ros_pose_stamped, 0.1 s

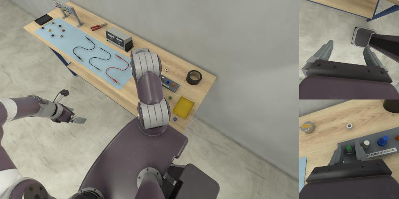R 295 -597 37, -7 -80 -59, -100 9 -1, 38. L 419 -3 232, -5 -24 -97, -100 -4 6, 94. Camera -21 -53 879, 26 -35 -90, -81 -59 0
right_pose: {position: {x: 0.2949, y: -0.5965, z: 0.0370}, orientation: {x: 0.598, y: -0.662, z: 0.308, w: 0.329}}
right_gripper: {position: 0.0377}
left_pose: {position: {x: 0.4194, y: -0.0035, z: 0.2322}, orientation: {x: 0.716, y: -0.687, z: 0.065, w: 0.104}}
left_gripper: {position: 0.0940}

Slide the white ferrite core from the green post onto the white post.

right_pose: {position: {x: 0.2946, y: -0.5959, z: 0.0366}, orientation: {x: 0.598, y: -0.662, z: 0.308, w: 0.329}}
right_gripper: {position: 0.0000}
left_pose: {position: {x: 0.4195, y: -0.0037, z: 0.2322}, orientation: {x: 0.716, y: -0.687, z: 0.065, w: 0.104}}
